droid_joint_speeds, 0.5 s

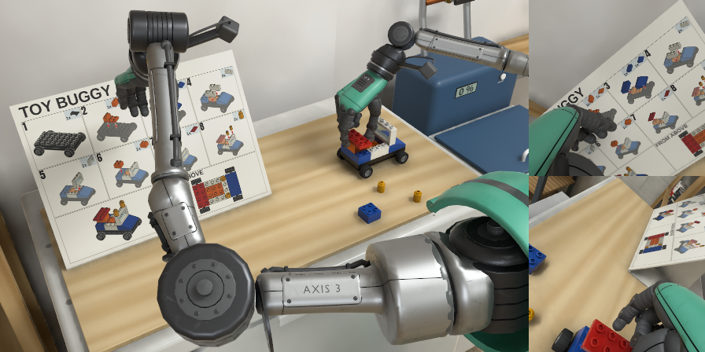R joints 86 20 -74 60 105 -74 -57, 586 -11 91, 0 0 -100, -3 100 0, 25, tips 15 19 124, 15 75 125, 7 43 71, -10 40 62, -22 40 56. L joints 87 71 -49 93 76 -86 17, 541 407 284, 0 0 -100, -100 0 0, 96, tips 15 12 123, 21 -106 124, 4 -106 125, -13 -107 122, -28 -104 102. Torso joints 243. Base. Camera -209 610 759, 71 -36 -61, -47 -88 -3

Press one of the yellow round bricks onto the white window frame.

[0.04, 0.01, 0.03, 0.02, 0.01, -0.04, 0.04, 0.73, 0.000, 0.000, 0.000, 0.000, 0.000, 0.000, 0.000, 0.000, 0.002, 0.000, 0.000, 0.006, 0.000, 0.000, 0.002, 0.00, 0.00, 0.00, 0.00, 0.00, 0.00, 0.00, 0.00, 0.000, 0.000, 0.000, 0.000, 0.000, 0.000, 0.000, 0.000, 0.000, 0.000, 0.000, 0.000, 0.000, 0.000, 0.000, 0.000, 0.000, 0.000, 0.000]
